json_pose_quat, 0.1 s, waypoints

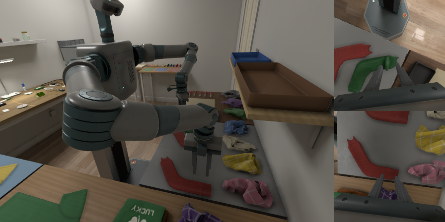R 569 -299 860, 0 1 -100, 100 -1 0, 38. L 392 206 833, 1 -1 -100, -52 86 -1, 47. Camera 591 -769 1377, -27 85 -46, 96 28 -5
{"right": {"position": [0.569, -0.299, 0.860], "rotation": [0.003, -0.709, -0.705, -0.002], "gripper": 0.038}, "left": {"position": [0.392, 0.206, 0.833], "rotation": [0.003, -0.268, 0.963, -0.006], "gripper": 0.047}}

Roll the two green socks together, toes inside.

{"right": {"position": [0.570, -0.299, 0.859], "rotation": [0.000, -0.708, -0.706, 0.002]}, "left": {"position": [0.392, 0.206, 0.808], "rotation": [0.000, -0.264, 0.965, -0.002]}}
